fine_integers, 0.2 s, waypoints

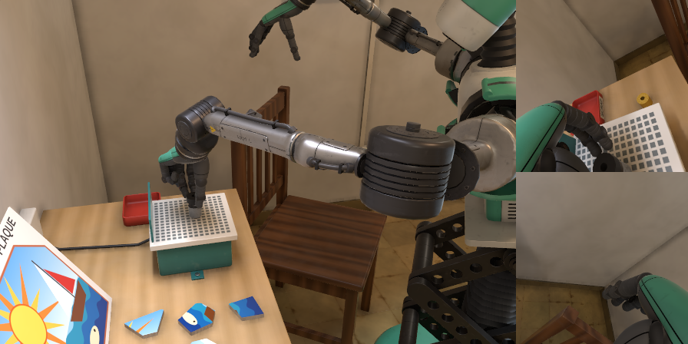R 572 -148 296, 0 0 -100, 100 0 0, 96, tips 15 -12 123, 21 106 124, 4 106 125, -13 107 122, -28 104 102. L 577 303 128, -1 1 -100, -77 64 1, 31, tips 15 -24 124, 24 -70 126, 7 -71 125, -10 -40 66, -21 -39 60. Camera 176 990 593, 32 -82 -47, -93 -36 -1
57194,-14802,29615,-22203,-22210,11,9600,1493,-1201,12307,2112,10563,12425,394,10631,12533,-1255,10666,12163,-2810,10436,10223,57663,30289,12816,13252,-28455,-111,3137,1517,-2395,12415,2355,-6989,12569,658,-7077,12528,-957,-3976,6584,-2119,-3866,5965

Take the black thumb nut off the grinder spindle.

57187,-14799,29617,-22207,-22207,9,9600,1492,-1200,12307,2112,10562,12425,393,10631,12533,-1256,10666,12164,-2810,10436,10223,57677,30410,12873,13624,-28275,-112,2237,1517,-2595,12415,2355,-6789,12569,658,-6776,12528,-961,-3991,6509,-2099,-3866,5979
